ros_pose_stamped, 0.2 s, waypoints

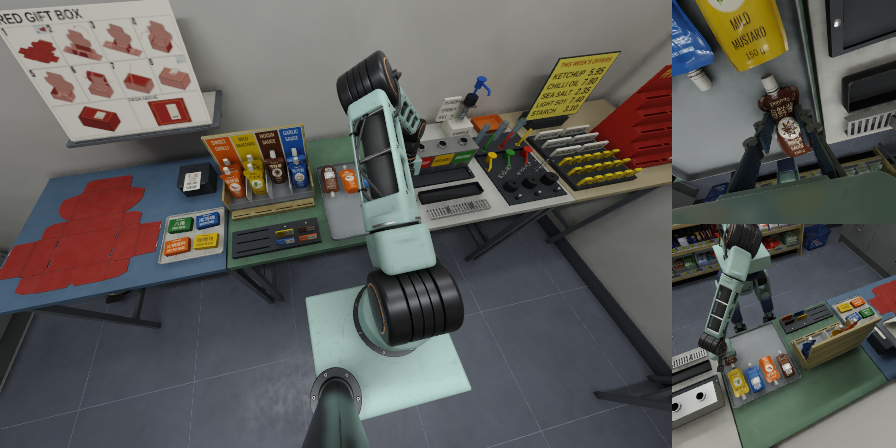R 456 -230 32, -27 1 -96, -5 -100 0, 37. Base. Camera -15 122 758, 49 -10 -87, -20 -98 0
pose: {position: {x: 0.4562, y: -0.2302, z: 0.0317}, orientation: {x: -0.990, y: 0.023, z: 0.136, w: 0.003}}
gripper: {position: 0.0373}
base: {forward: 0.0000, left: 0.0000, turn_left: 0.000}

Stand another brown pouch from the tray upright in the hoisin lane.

pose: {position: {x: 0.4542, y: -0.2298, z: 0.0347}, orientation: {x: -0.993, y: 0.023, z: 0.118, w: 0.004}}
gripper: {position: 0.0362}
base: {forward: 0.0000, left: 0.0001, turn_left: 0.000}
